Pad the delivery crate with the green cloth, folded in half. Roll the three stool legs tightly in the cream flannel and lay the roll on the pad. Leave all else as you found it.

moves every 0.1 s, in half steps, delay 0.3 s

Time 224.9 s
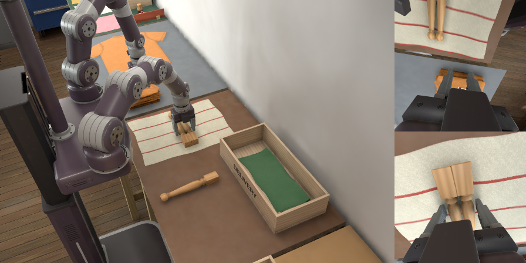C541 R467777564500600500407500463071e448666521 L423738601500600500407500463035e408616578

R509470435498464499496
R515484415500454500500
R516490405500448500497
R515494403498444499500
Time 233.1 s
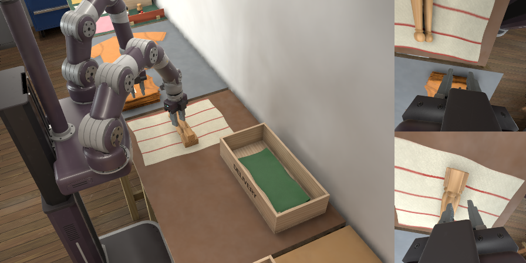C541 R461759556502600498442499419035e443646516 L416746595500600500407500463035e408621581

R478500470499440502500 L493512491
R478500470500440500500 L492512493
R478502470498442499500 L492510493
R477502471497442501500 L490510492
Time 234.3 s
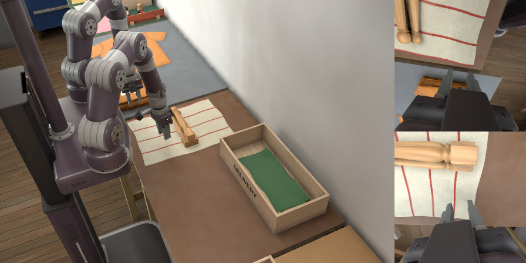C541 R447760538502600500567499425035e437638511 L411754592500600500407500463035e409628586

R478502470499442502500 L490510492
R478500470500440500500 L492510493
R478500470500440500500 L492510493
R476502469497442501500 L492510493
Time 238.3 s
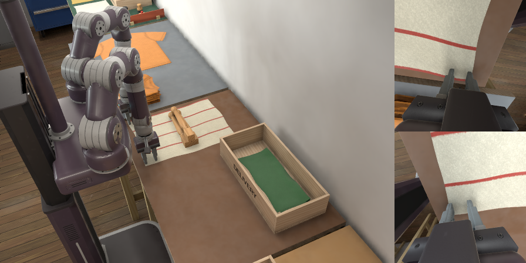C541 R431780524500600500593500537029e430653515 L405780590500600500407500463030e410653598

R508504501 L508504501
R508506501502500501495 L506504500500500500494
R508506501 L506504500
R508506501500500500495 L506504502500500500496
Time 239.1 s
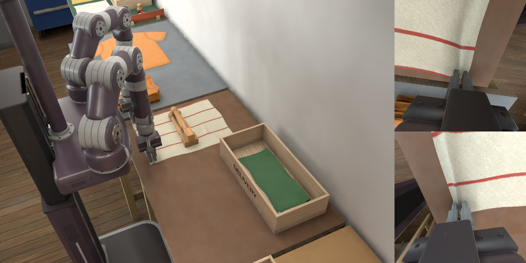C541 R433780525500600500593500538010e432653516 L407780591500600500407500463010e412653598

R508504501 L509504504
R506506500 L508504501
L506504500
hold
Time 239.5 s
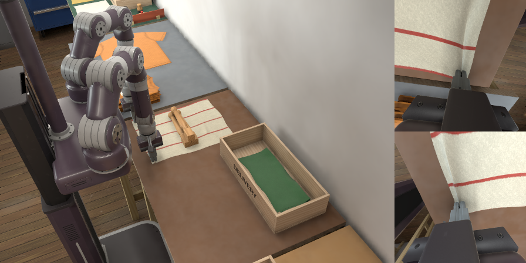C541 R435780525500600500593500538002e433653516 L409780592500600499407499463002e413653597

L502504501
hold
hold
hold
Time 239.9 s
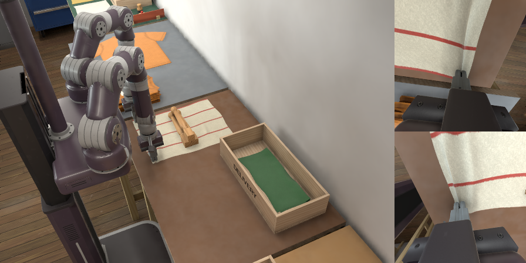C541 R435780525500600500593500538002e433653516 L409780592500600500407500463002e413653597

R516480502 L515480506
R529456507 L528456511
R538442509 L535444514
R541442510 L539442516
R547446512 L545444518
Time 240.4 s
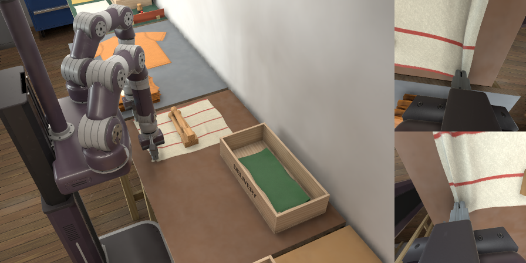C541 R438776527500600500593500538002e435649515 L412776593500600500407499463002e414648595

R553450517 L552448521
R563452521 L559452524
R568456523 L565454526
R570462524 L569460528
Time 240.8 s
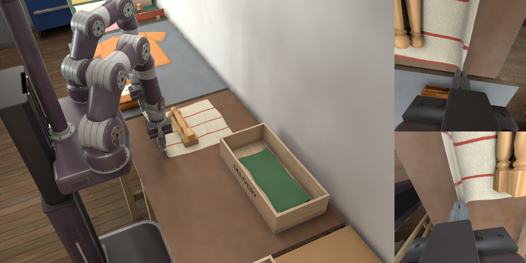C541 R448764530500600501593500538002e441640510 L422764597500600499407499463002e417638590

R572470525 L572466529
R574480525 L574476530
R576490526 L576486531
R574500525 L574498530
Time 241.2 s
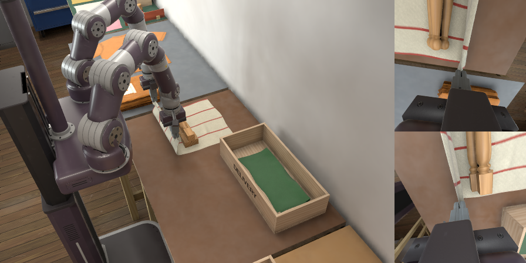C541 R463756536499600500593501538002e448637507 L436756603499600499407499463002e422633585

R568512523 L569508528
R558524521 L559520524
R547534517 L548530519
R533540509 L533540513
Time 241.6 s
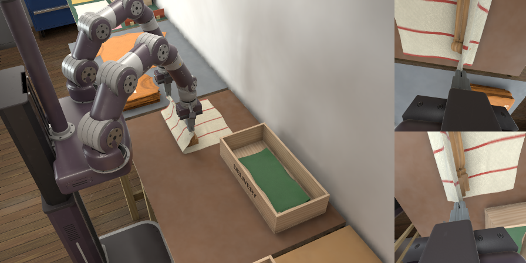C541 R479756543499600500593501538002e456642508 L452756609499600499407499463002e429638585

R522544504 L520544508
R509544499 L511546504
R503542499 L504546501
R499540497 L500546500
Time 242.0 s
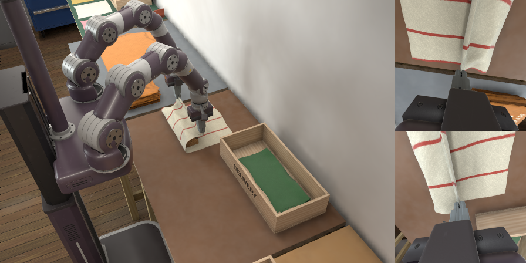C541 R487764546499600500593501538002e461653510 L460765613499600499407499463002e434648588

R499536497501500498510 L500544500503500499510
R503524497501500498508 L504526501503500499508
R506510500501500498510 L506508500503500499508
R506510500 L508498501
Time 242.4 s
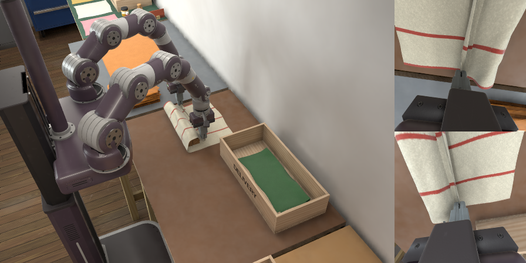C541 R488772546499600500593500538011e462660511 L461775613499600499407499463012e436657589

R507510499498500499510 L510498502500500500517
R511512500 L512496503
R514518503498500499506 L510492502500500500506
R519524506 L510490502
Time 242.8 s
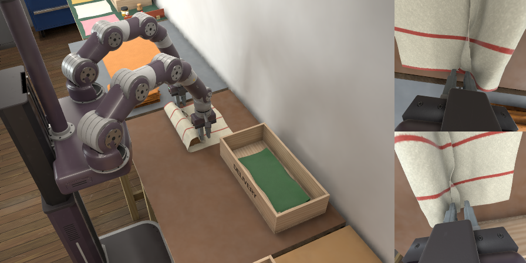C541 R490772547500600501593500537029e463661511 L462777614500600500407500463029e437659589

R521530502 L510490502
R516522504501500496500 L506492500
R504502501
hold
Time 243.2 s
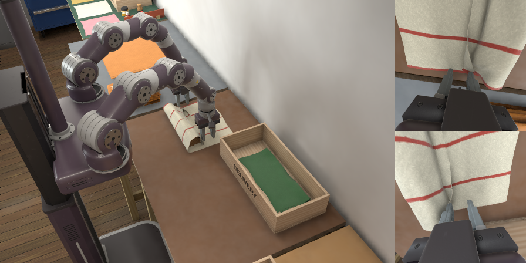C541 R494776549499600499593501537035e465668511 L465775615500600500407499463035e438659589

hold
hold
hold
R506470500 L508476501
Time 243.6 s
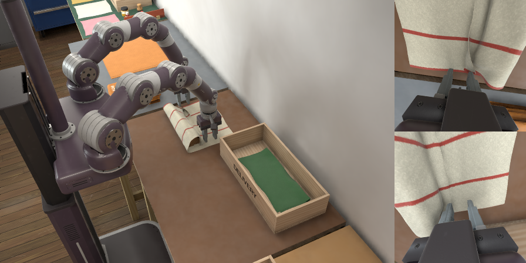C541 R495777549500600500593500537035e465668512 L465775615500600500407500463035e437658589

R512440503 L517452505
R517426505 L530436510
R521432506 L539436511
R516456504 L529458507
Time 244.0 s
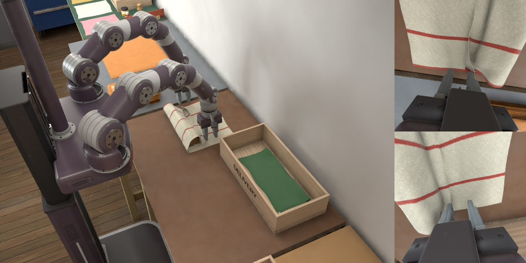C541 R497771550500600500593500537035e465663511 L467770616500600500407500463035e437655588

hold
hold
hold
hold
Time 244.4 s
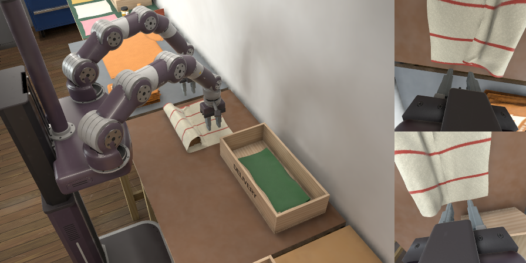C541 R500762551500600500593500537035e466658510 L473761618500600500407499463035e438652587

hold
hold
R500498496
hold
hold
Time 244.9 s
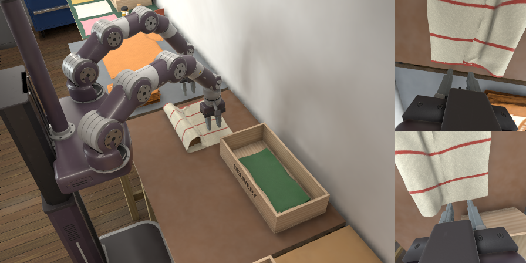C541 R500762551500600500593500537035e466658510 L473762618500600500407500463035e438652587

hold
B504500500
B515500500
B529500501
L506502500 B538500501
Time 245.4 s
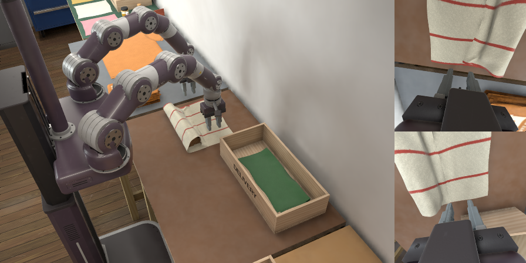C541 R500762551500600500593500537035e466658510 L473762618500600500407500463035e439652587

B540500501
B534500501
B521500501
hold
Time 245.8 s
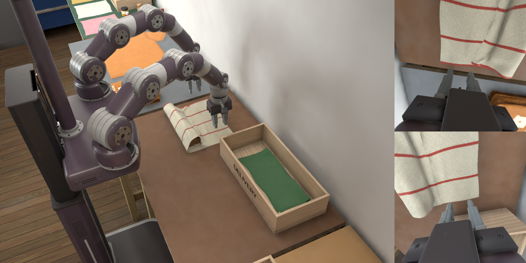C541 R512762556500600500593500538035e480659516 L485762623500600500407500463035e452652593

hold
hold
hold
hold
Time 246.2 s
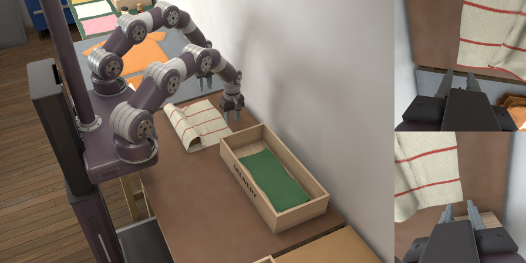C541 R519762559500600500593500538035e484657518 L491762626500600500407500462035e456651595

hold
hold
hold
hold
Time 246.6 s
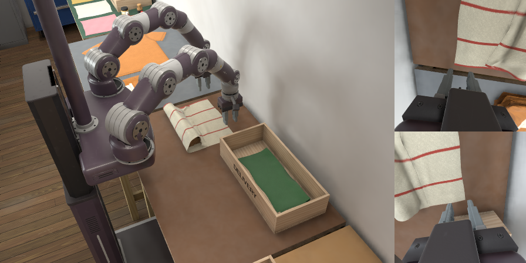C541 R519762559500600500593500538035e485658518 L491762626499600500407499462035e457652595

hold
R497524497 L500524496
R491548494 L498548495
R488558493 L496556494
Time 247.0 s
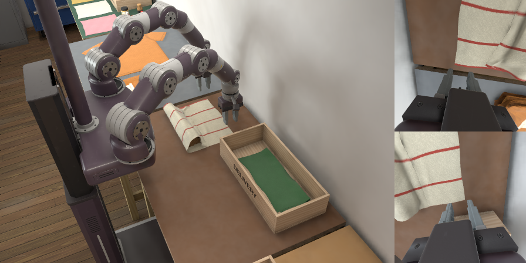C541 R518762559500600500593500538035e484658518 L491761625500600500407500462035e456652595

R490554492 L494554493
R492544493 L494544493
R493532495 L498532495
R495522496 L500522496
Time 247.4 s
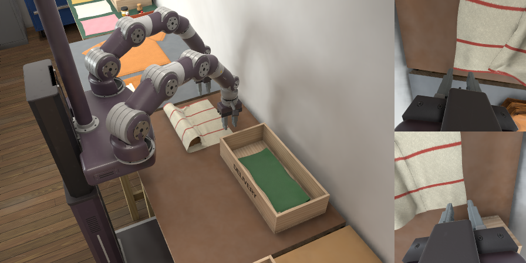C541 R517772558500600500593500538035e485667519 L491772625499600499407499462035e458661596

R499518497 L499514497
R499514497 L498512499
R499512497 L499510497
R498508499 L499506497
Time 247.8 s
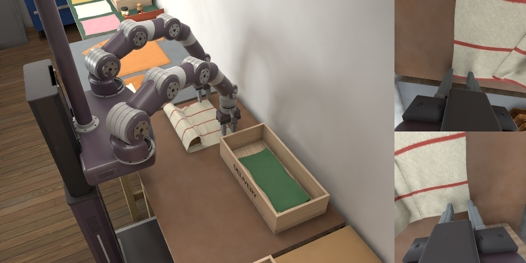C541 R516779557500600500593500538035e485672519 L490779624500600500407499462035e459666596

hold
hold
hold
R499504497500502500495 L497504497500500500495
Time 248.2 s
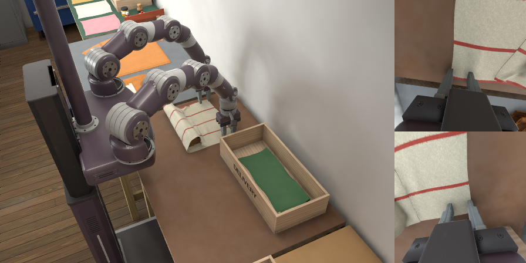C541 R516781557500600500593500538035e485673519 L490780624500600500407500462035e459667597

R497504497 L495504496
R495504496500500500490 L493504495500500500495
R491504494 L491504494
R491504494500500500495 L491504494500500500495
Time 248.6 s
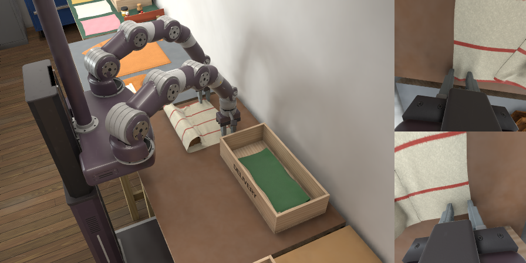C541 R516781557500600500593500537030e485673519 L490780624500600500407500462030e459667596

R490504494 L490504494
R491504494500500500495 L490504494500500500495
R491504494 L490504494
R491504494500498500495 L491504494499500502495
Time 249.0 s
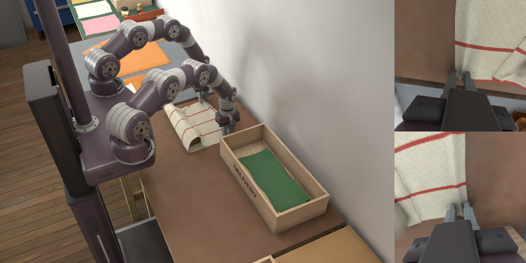C541 R515781557500600500593500537020e484672519 L489780624500600501407501462020e458666596

R490504494 L491504494
R491504494499500502497 L491504494500500500497
R492504493 L490504494
R492504493500500500495 L490504494499500502495
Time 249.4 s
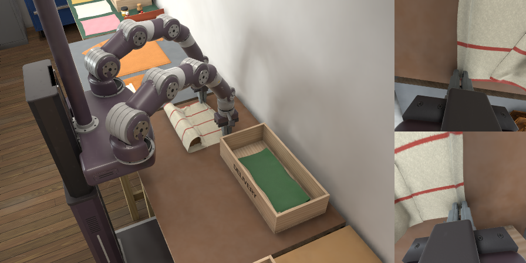C541 R514781557501600500593499538010e484671520 L488780624500600500407500462009e458665596

R490504492 L490504494
R490504494499500502500 L491504494
L493504495
hold
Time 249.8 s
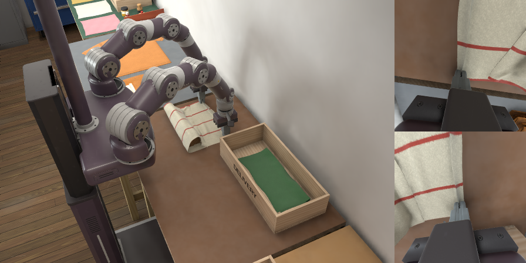C541 R512781556501600500593499538002e483670520 L487780623500600500407500462002e458664597

R498504495
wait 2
R485480490 L482482491
R472456484 L469458485
R466440482 L465442486
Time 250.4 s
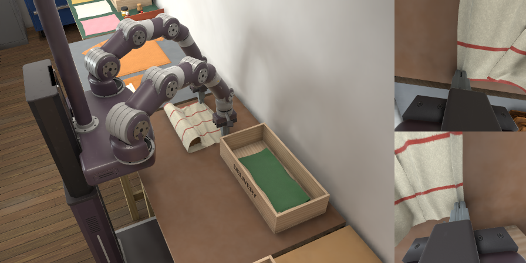C541 R512781556500600500593500537002e483670520 L487780623500600500407500462002e458664597

R463440480 L461440484
R461440480 L457442483
R459442479 L454442481
R453444479 L448444479
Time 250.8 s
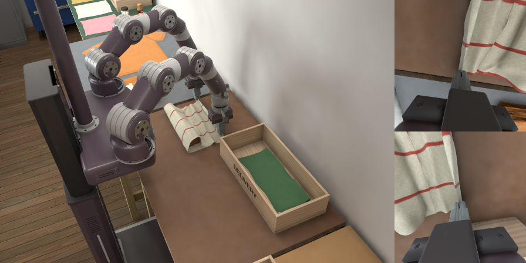C541 R505770553500600500593499537002e480657519 L480770620500600501407500462002e454652595

R445448476 L441448476
R439458471 L435456474
R431470468 L430468471
R428482469 L426482470
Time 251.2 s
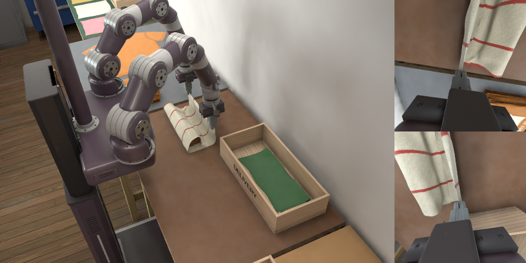C541 R496758549500600500593499537002e474643516 L469758616500600500407500462002e447638593

R427494468 L426492470
R430506470 L430504471
R436516472 L435516474
R445526476 L446526478
